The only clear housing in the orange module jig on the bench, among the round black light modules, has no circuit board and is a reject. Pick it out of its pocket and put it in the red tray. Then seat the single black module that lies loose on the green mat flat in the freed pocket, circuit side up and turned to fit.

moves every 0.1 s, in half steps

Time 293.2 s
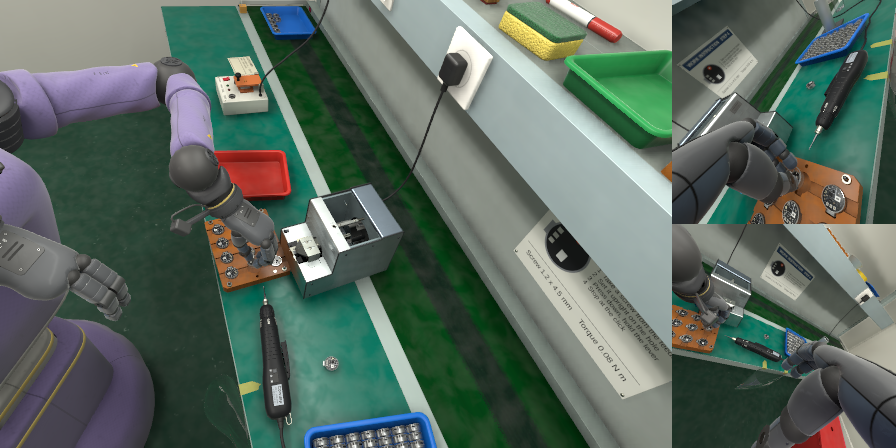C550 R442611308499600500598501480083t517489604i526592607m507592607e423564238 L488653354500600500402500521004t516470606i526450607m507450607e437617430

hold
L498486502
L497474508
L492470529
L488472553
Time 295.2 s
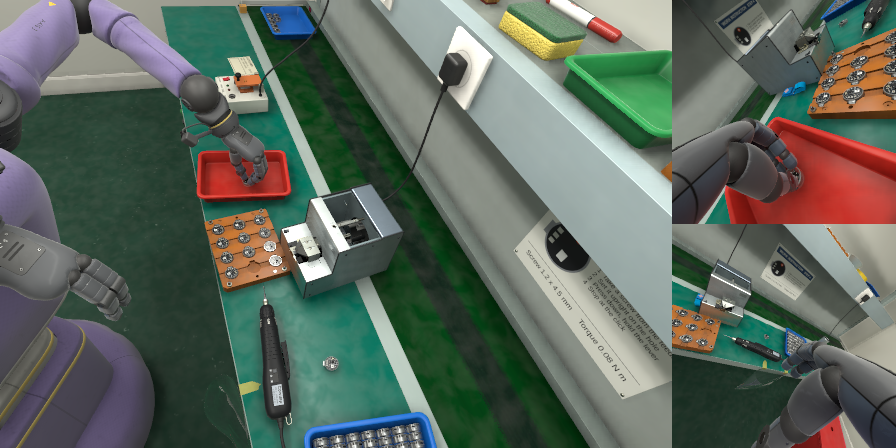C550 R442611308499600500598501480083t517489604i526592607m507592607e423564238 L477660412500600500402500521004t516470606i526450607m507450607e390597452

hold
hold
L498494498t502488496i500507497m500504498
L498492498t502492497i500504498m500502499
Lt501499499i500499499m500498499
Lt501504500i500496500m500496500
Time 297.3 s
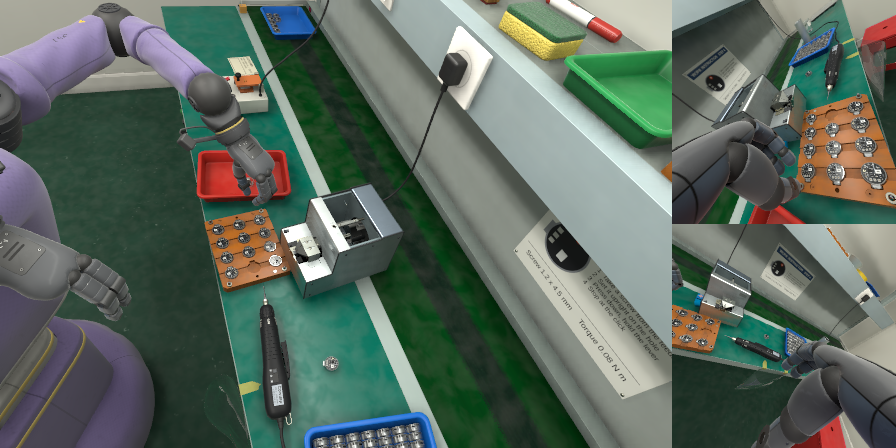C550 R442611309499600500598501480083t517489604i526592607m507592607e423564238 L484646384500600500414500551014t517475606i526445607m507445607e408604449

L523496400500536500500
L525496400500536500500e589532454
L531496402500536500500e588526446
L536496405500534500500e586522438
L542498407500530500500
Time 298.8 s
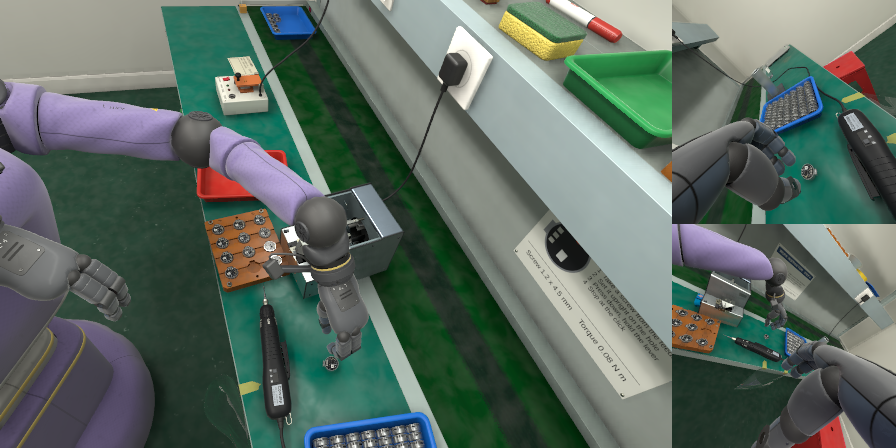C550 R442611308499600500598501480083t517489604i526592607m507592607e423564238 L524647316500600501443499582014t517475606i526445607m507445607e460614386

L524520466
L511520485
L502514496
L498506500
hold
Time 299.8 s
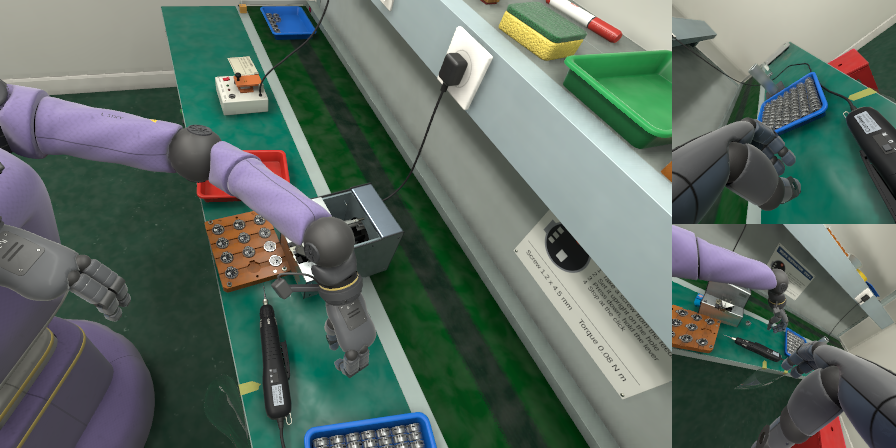C550 R442611308499600500598501480083t517489604i526592607m507592607e423564238 L528652311500600501443500582014t517475606i526445607m507445607e461615379

hold
hold
hold
L496484502500498500500
L496472506500494500500
L497472512500480498500
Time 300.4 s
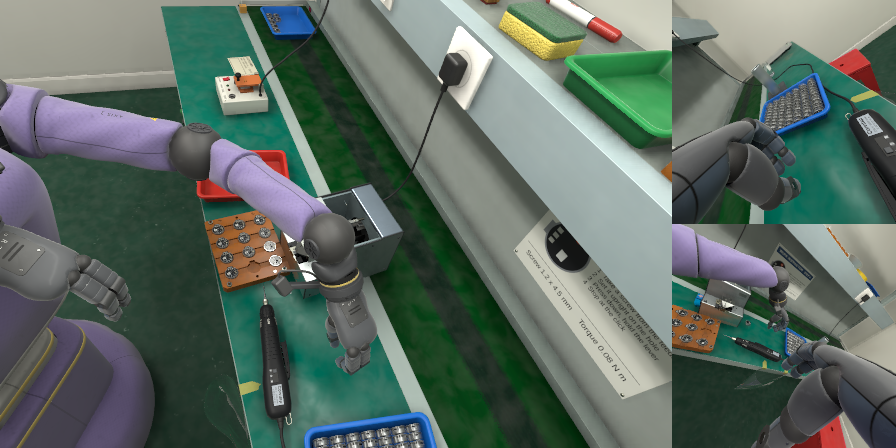C550 R442611308499600500598501480083t517489604i526592607m507592607e423564238 L528650311500600501442499581014t517475606i526445607m507445607e461614380

L495482516500462498500
L495486520500452500500
L498490522500446500500e499488518
L497492520498442500500e499488512
L495492520498442500500
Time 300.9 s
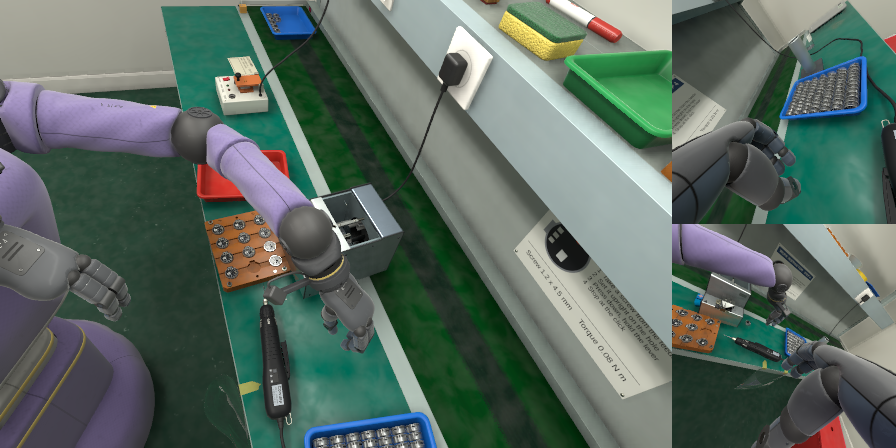C550 R442611308499600500598501480083t517489604i526592607m507592607e423564238 L528647317500600500412500547014t517475606i526445607m507445607e460611387

L496492522500442500500
L496496522500442500500
L495496520500442500500
L495496520500442500500
L495496520500442500500
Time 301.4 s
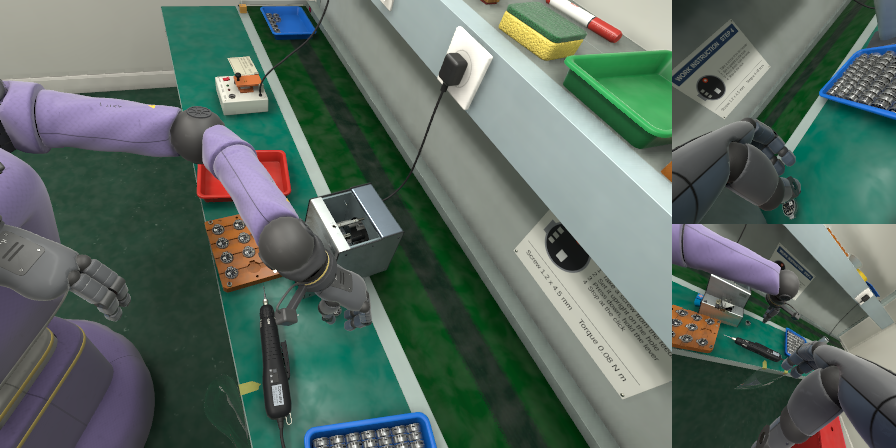C550 R442611308499600500598501480083t517489604i526592607m507592607e423564238 L527646323500600500400500494014t517475606i526445607m507445607e461611385

L498498522500444500500e504494472
L498498522500444500500e504492470
L496500522500442500500
L495500520500444500500
L495504520500448500500
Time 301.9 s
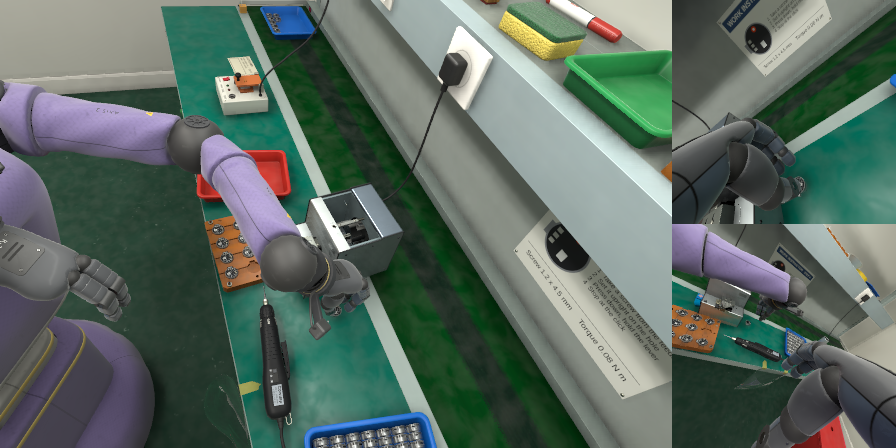C550 R442611308499600500598501480083t517489604i526592607m507592607e423564238 L527647329500600500418500443014t517475606i526445607m507445607e462610378

L495512520500458500500
L495518520502472500500
L497520512502486500500
L498516504
L498508500
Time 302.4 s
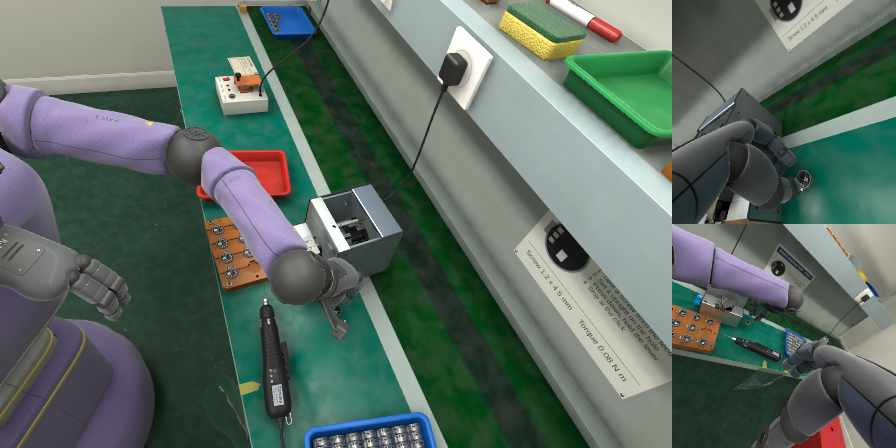C550 R442611308499600500598501480083t517489604i526592607m507592607e423564238 L527652333500600501433500425014t517475606i526445607m507445607e461612374

hold
hold
hold
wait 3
L500510506
L503522510498500498500
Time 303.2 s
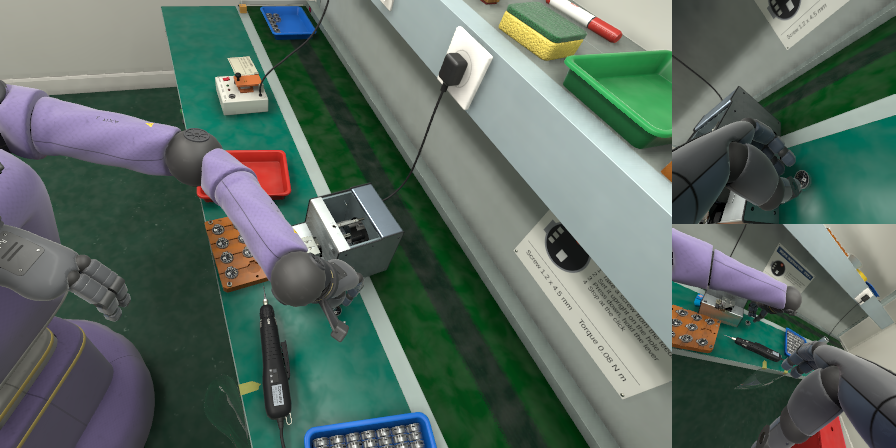C550 R442611308499600500598501480083t517489604i526592607m507592607e423564238 L527654334500600500433500426014t517475606i526445607m507445607e461613375

L503532512
L503534508
L500528504
L498520504
hold
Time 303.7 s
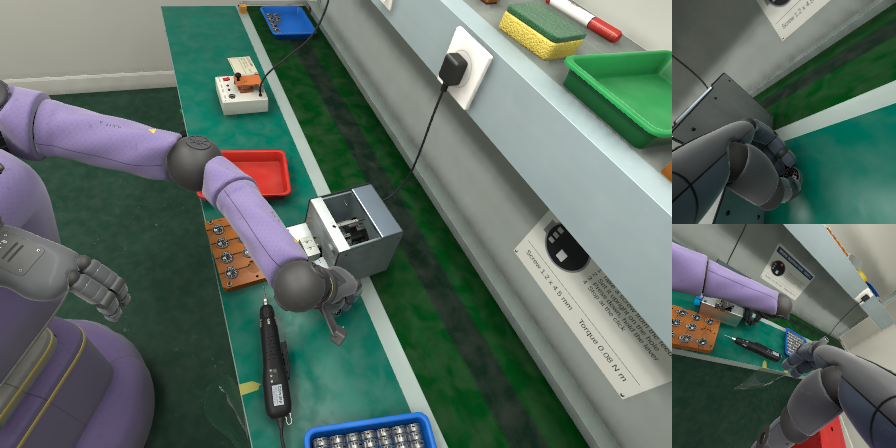C550 R442611308499600500598501480083t517489604i526592607m507592607e423564238 L528661335500600500433500426014t517475606i526445607m507445607e461617376

L496500502
Le500496498
hold
L498500502
hold
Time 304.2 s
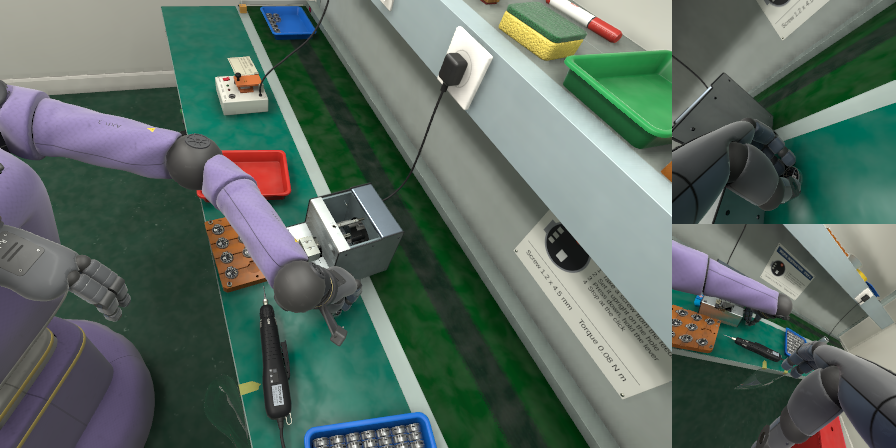C550 R442611308499600500598501480083t517489604i526592607m507592607e423564238 L528661335500600500433500426014t517475606i526445607m507445607e461617376

hold
Lt500495500i500505500m500505500
hold
Lt500495500i500505500m500505500
Lt500493500i500506500m500499500
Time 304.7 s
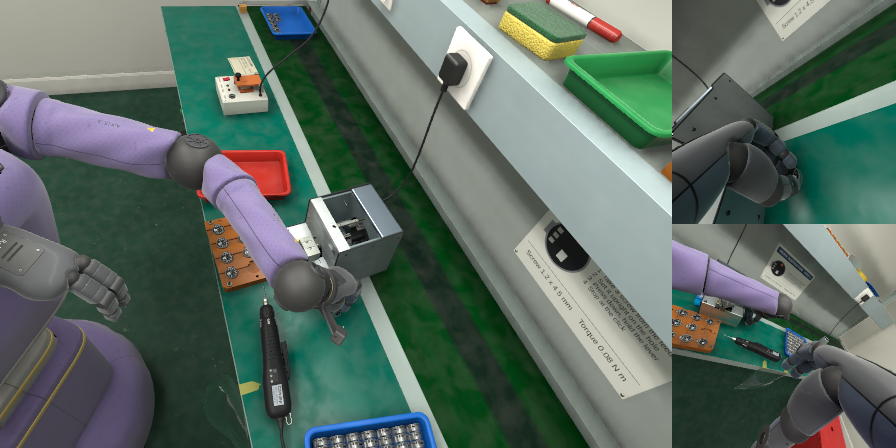C550 R442611308499600500598501480083t517489604i526592607m507592607e423564238 L528661335500600500433500426009t517473606i526449607m507449607e461617376

Li500506499
Lt500491499i500507499
hold
hold
hold
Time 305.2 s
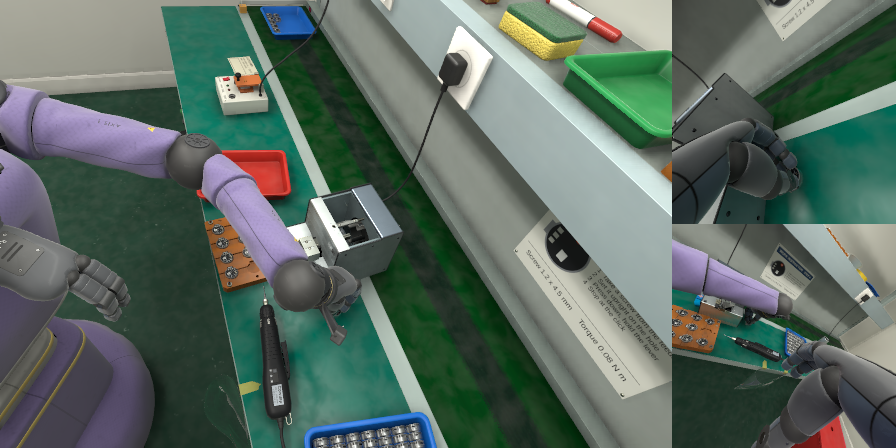C550 R442611308499600500598501480083t517489604i526592607m507592607e423564238 L528661335501600500433500426005t516469607i526449607m507449607e461616376

Li500503499m500503499
Lt501491497i500506498m500504498
Lt501487496i500508497m500505498
Lt501486495i500509496m500506498
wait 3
L496494502
L496482500
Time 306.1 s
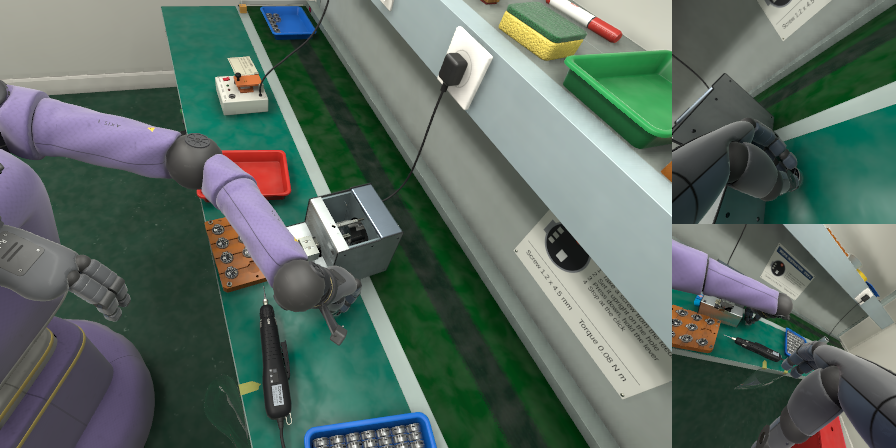C550 R442611308499600500598501480083t517489604i526592607m507592607e423564238 L528661336500600500433500426004t516469606i526449607m507449607e461616376

L498464500
L496452500
L496464500500502500500
hold
R498498500
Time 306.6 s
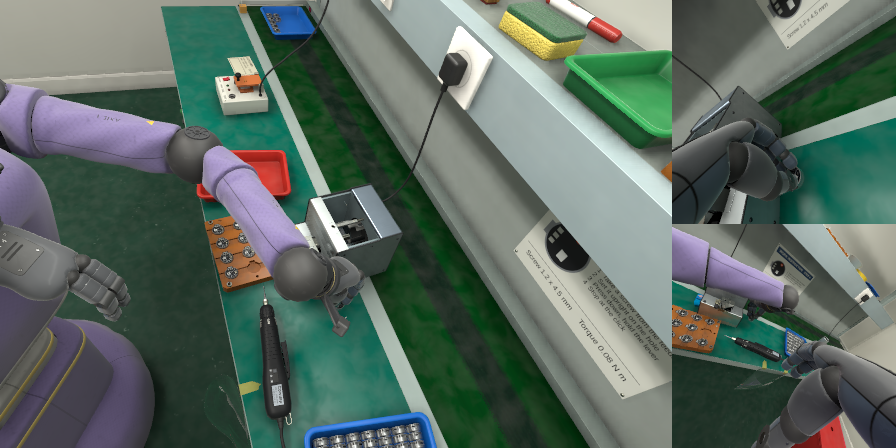C550 R442611308499600500598501480083t517489604i526592607m507592607e423564238 L528653336500600500432500426003t516469606i526449607m507449607e461613376

hold
hold
hold
hold
hold
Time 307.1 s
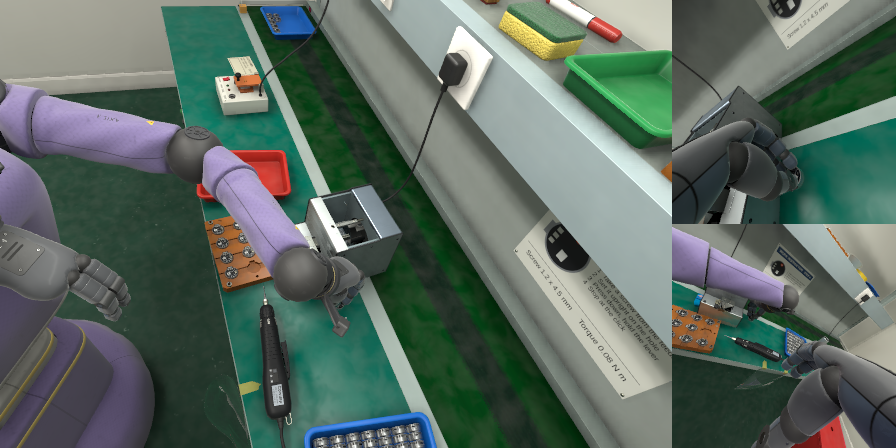C550 R442611308499600500598501480083t517489604i526592607m507592607e423564238 L528654336500600500433500426003t516469606i526449607m507449607e461613376

hold
L495494492
L491488485
L480480475
L468476468
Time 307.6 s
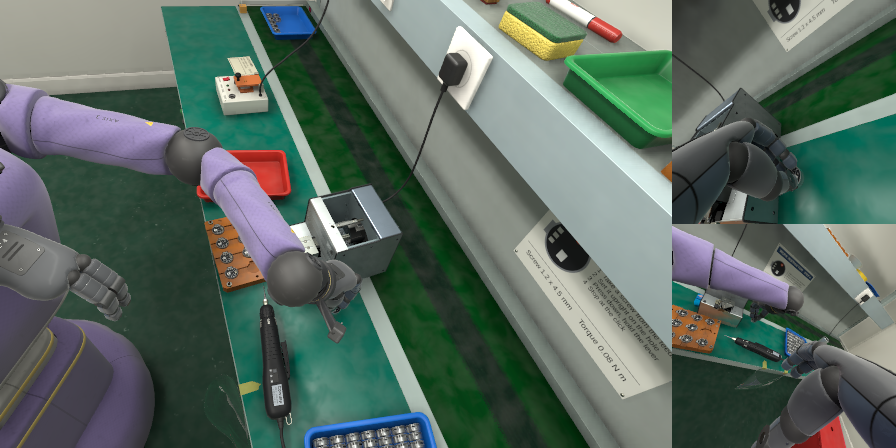C550 R442611308499600500598501480083t517489604i526592607m507592607e423564238 L525651332500600500433500426003t516469606i526449607m507449607e461613375

L444476466
L424476471500502500500e501490516
L421480491500516496500e501476548
L425486511502534494500e497468572
L432492529503546492500e490462585
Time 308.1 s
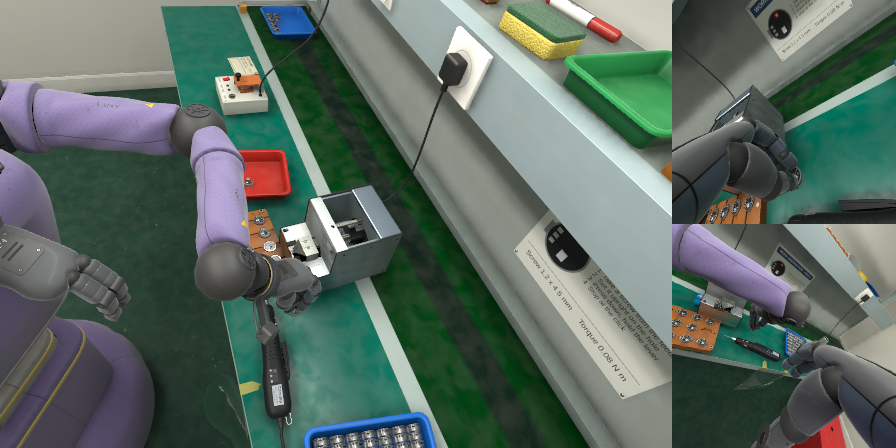C550 R442611308499600500598501480083t517489604i526592607m507592607e423564238 L506647329504600500421504439003t516469606i526449607m507449607e461608384

L442494538503552492500e480470594
L451496545503554492500e473486598
L455498551505554492500
L460500555505554492500
L464500555503554492500
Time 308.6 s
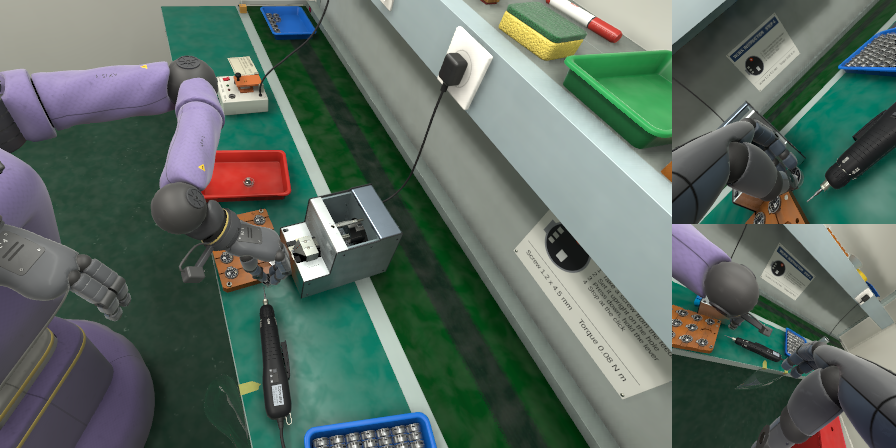C550 R442611308499600500598501480083t517489604i526592607m507592607e423564238 L495647341512599500403512481003t516469606i526449607m507449607e452604412

L464504557503552492500
L464510555503546492500
L471520544502528494500
L480530529502510498500
L489528513
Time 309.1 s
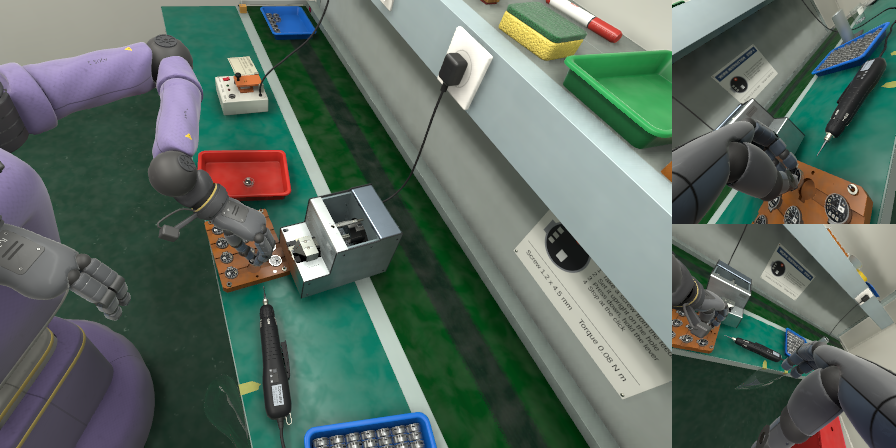C550 R442611309499600500598501480083t517489604i526592607m507592607e423564238 L487652354518598497403518514003t516469606i526449607m507449607e436607432

L496518504
L498508500
hold
hold
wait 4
L498500496502500496500
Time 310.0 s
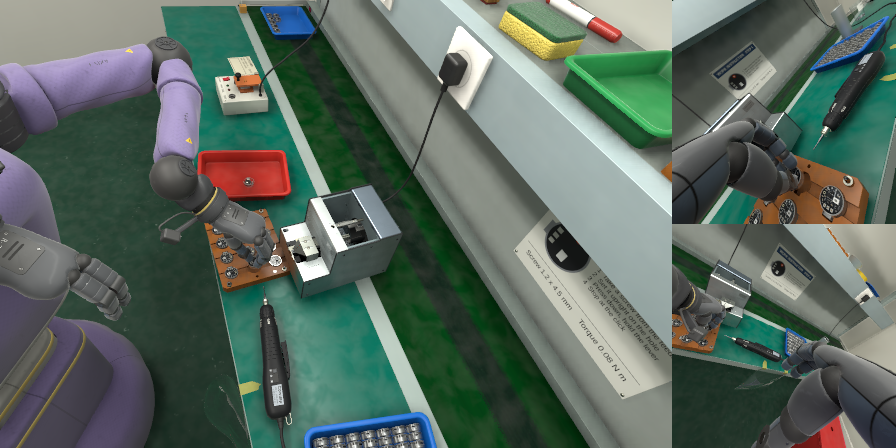C550 R442611309499600500598501480083t517489604i526592607m507592607e423564238 L487655355518598497403518514003t516469606i526449607m507449607e436608433

L498504494505500492500
L496506494503500492500
L496504496
L496504498500500500500
L498504500
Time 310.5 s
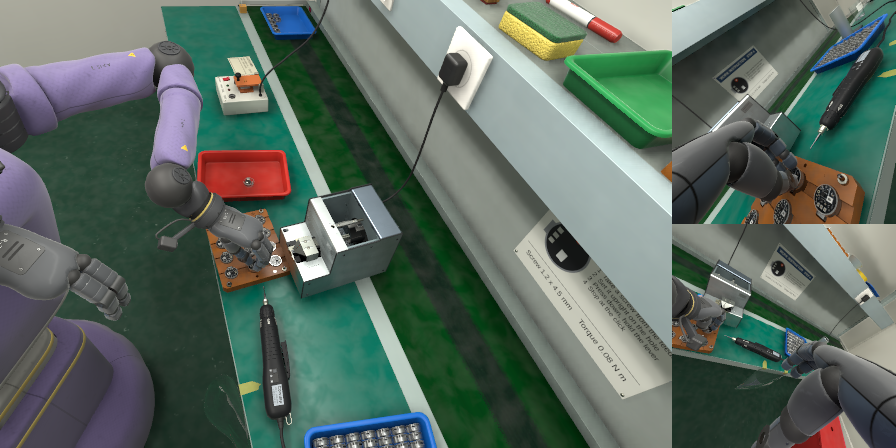C550 R442611309499600500598501480083t517489604i526592607m507592607e423564238 L487657354522598499403522514003t516469606i526449607m507449607e437610432

L496502500
L496502500500500502500
L500502498501500512500
L504500498502500522500
L506500498500500528500
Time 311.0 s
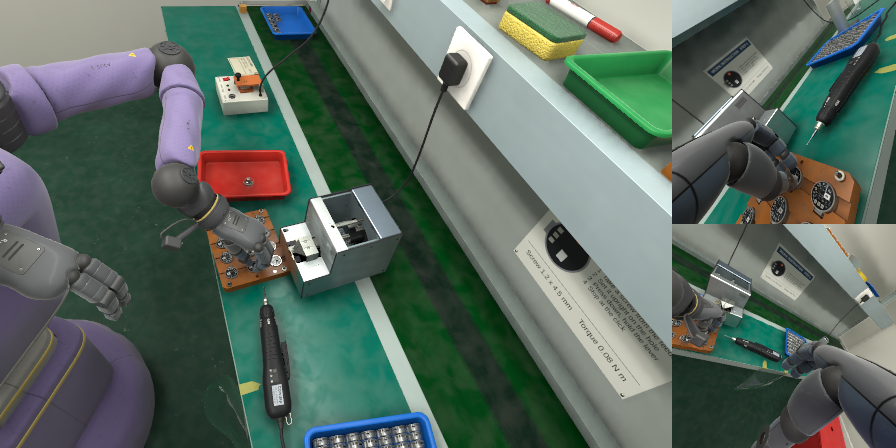C550 R442611309499600500598501480083t517489604i526592607m507592607e423564238 L487658354513599500402513515003t515469606i526450607m507449607e437609431

L506500500500500528500
L504500498501500516500
L500500498500500506500
hold
hold
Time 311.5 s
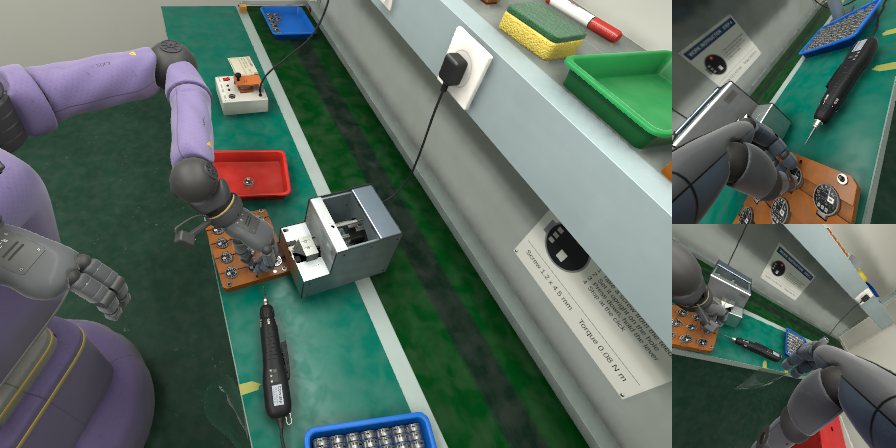C550 R442611309499600500598501480083t517489604i526592607m507592607e423564238 L488658354499600500401500515003t515469606i526450607m507450607e439608430

L498498500500496498500
L498498498500490498500
L498498498500486500500
L498496498500486500500t503487496i500508497m500505498
L498498498
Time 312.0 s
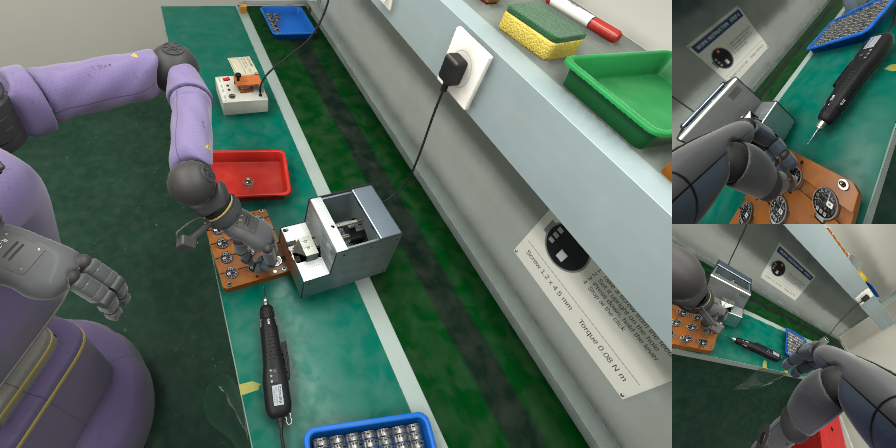C550 R442611309499600500598501480083t517489604i526592607m507592607e423564238 L488658354500600500400500507003t515469606i526450607m507450607e440608428

L498500498
L498500500t503486496
hold
hold
L498498500498492500500
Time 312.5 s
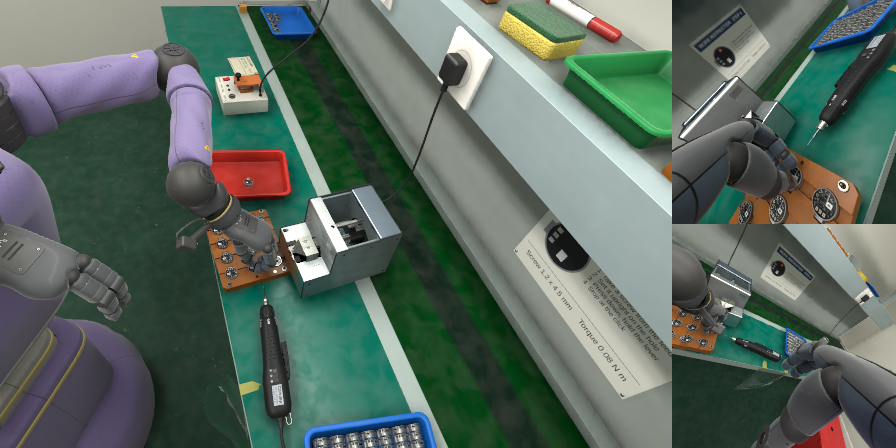C550 R442611309499600500598501480083t517489604i526592607m507592607e423564238 L488658354500600500400500505003t515468607i526450607m507450607e440608428

L498498500496486498500
L498498500494490496500
L496496500490498495500
L498498502490500495500
L498498500494500496500
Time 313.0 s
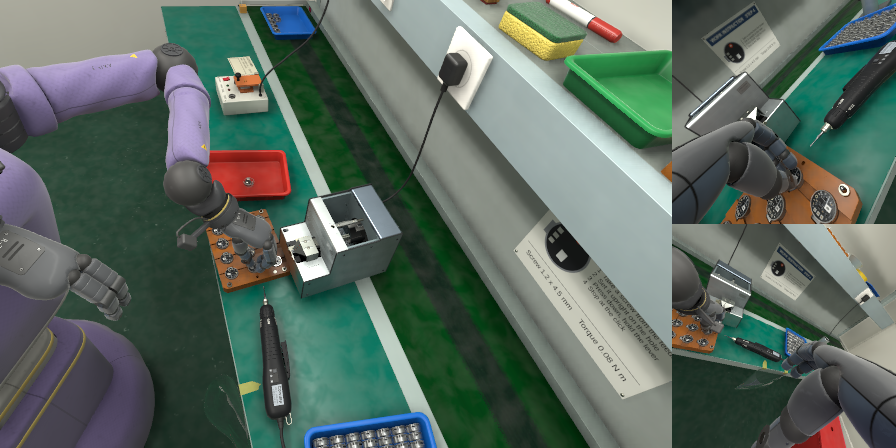C550 R442611309499600500598501480083t517489604i526592607m507592607e423564238 L488658354503600493400503498003t515468607i526449607m507449607e439609430

L498500500
hold
L498500500500500500500
Lt503488496
L498498498t503487496
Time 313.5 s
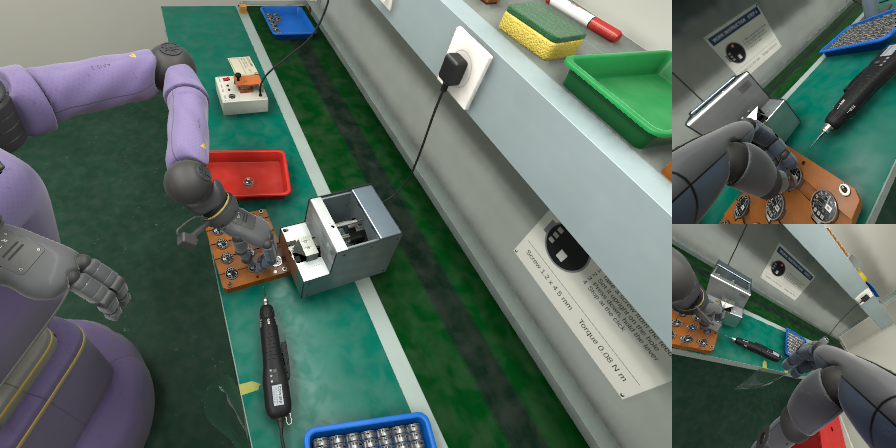C550 R442611308499600500598501480083t517489604i526592607m507592607e423564238 L488658354503600491400503498003t515468607i526449607m507449607e438610430

L498496498t503491497i500505497m500503498
L498492498t502499499i500501499m500500499
Lt502504499i500498499m500497499
Lt502505499i500497499
Li500497500
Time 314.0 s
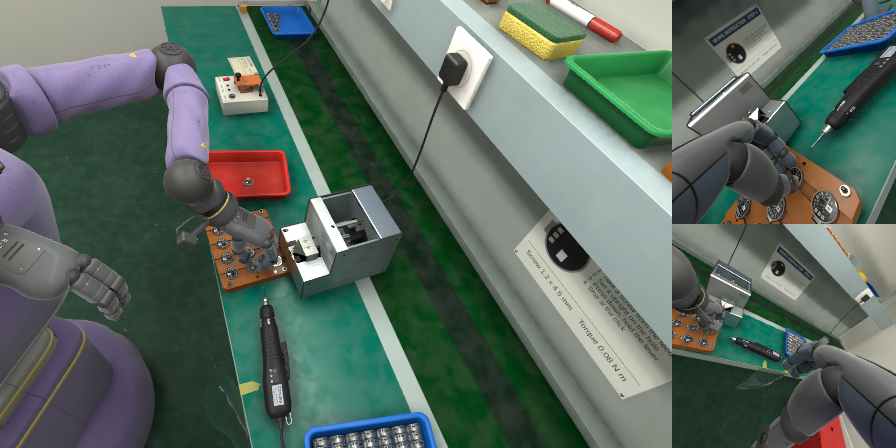C550 R442611309499600500598501480083t517489604i526592607m507592607e423564238 L488658354503600491400503498009t517472606i526447606m507447606e438609430

Li500499500
Lt500501500
hold
Lt500506500i500494500m500494500
L498490498t500514500i500485500m500485500e502490500
L498482498
L498468498
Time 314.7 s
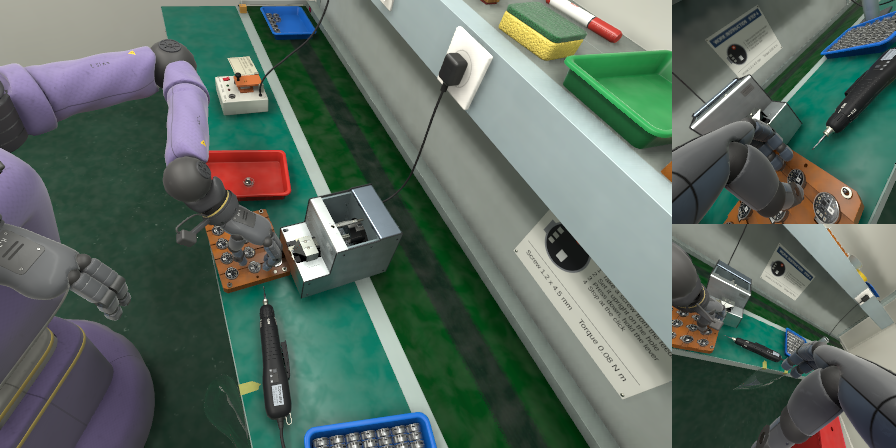C550 R442611309499600500598501480083t517489604i526592607m507592607e423564238 L488656354504600491400503498033t517484606i526435607m507435607e438608430

L498458500
L498444500
L496436498
L496436498
L498442498
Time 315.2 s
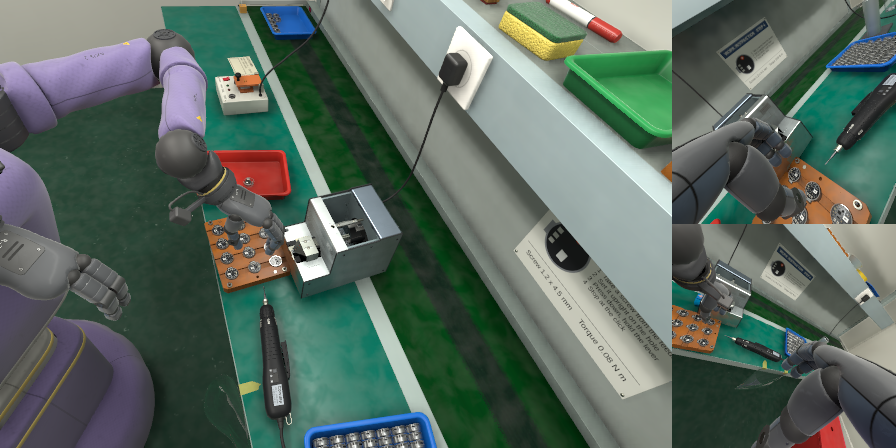C550 R442611309499600500598501480083t517489604i526592607m507592607e423564238 L488642354504600491400503498040t517487605i526432606m507432606e438603431

L498454498
L498468498
L498484498
L498492498
hold
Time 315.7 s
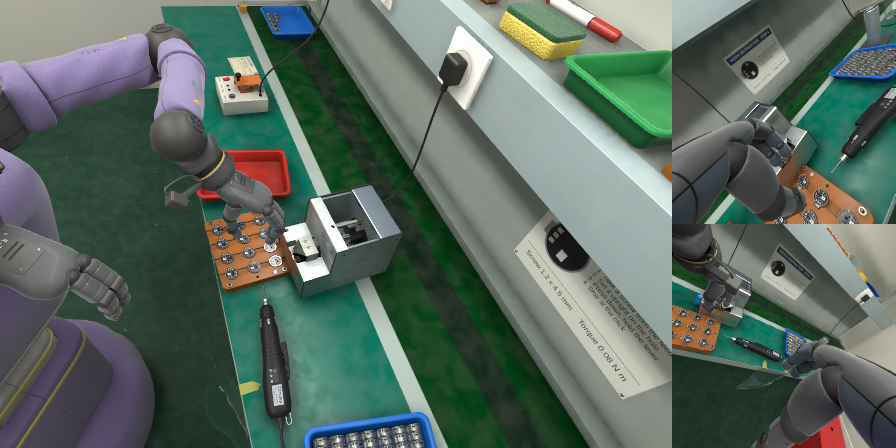C550 R442611309499600500598501480083t517489604i526592607m507592607e423564238 L488635354503600492400503498040t517487605i526432606m507432606e439601430

hold
hold
hold
hold
hold
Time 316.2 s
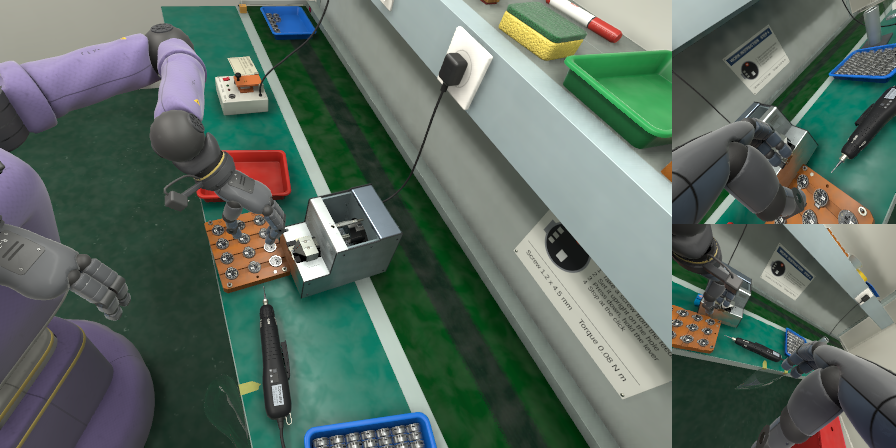C550 R442611309499600500598501480083t517489604i526592607m507592607e423564238 L488635354504600492400503498040t517487605i526432606m507432606e439601430

hold
hold
hold
hold
hold
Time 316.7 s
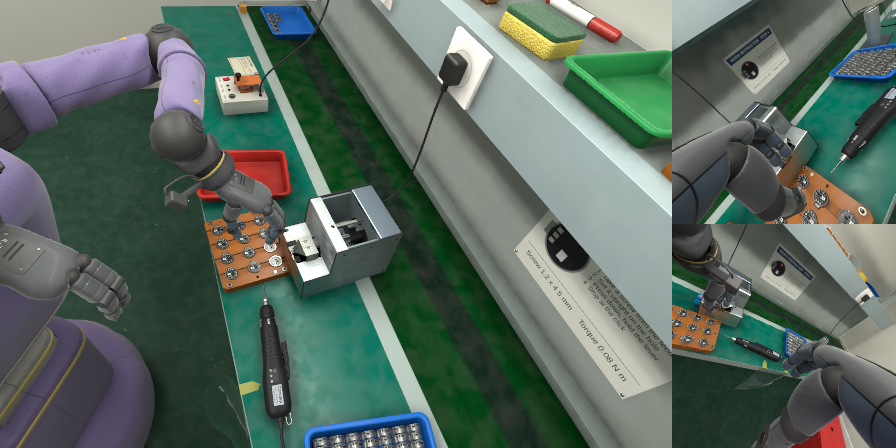C550 R442611309499600500598501480083t517489604i526592607m507592607e423564238 L488635354504600492400503498040t517487605i526432606m507432606e439601430

done
